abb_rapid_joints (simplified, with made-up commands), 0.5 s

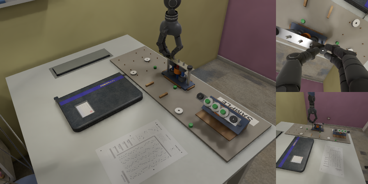R joints 82 68 -97 80 -74 0 32, 728 -692 146, 1 2 -100, 35 94 3, 14, tips 0 -19 176, 15 17 177, -15 17 178. Torso joints 804. Base. Camera -230 -836 705, 72 25 -65, 27 -96 -7
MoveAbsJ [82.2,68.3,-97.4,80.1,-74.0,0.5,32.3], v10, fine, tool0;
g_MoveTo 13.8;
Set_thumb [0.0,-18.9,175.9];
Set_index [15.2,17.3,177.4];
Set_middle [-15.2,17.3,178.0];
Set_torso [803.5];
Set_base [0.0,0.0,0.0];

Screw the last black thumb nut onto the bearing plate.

MoveAbsJ [80.7,69.3,-94.8,82.1,-73.9,-1.7,86.0], v30, fine, tool0;
g_MoveTo 0.4;
Set_thumb [0.0,-11.4,173.0];
Set_index [15.2,12.1,175.7];
Set_middle [-15.2,10.4,175.8];
Set_torso [799.5];
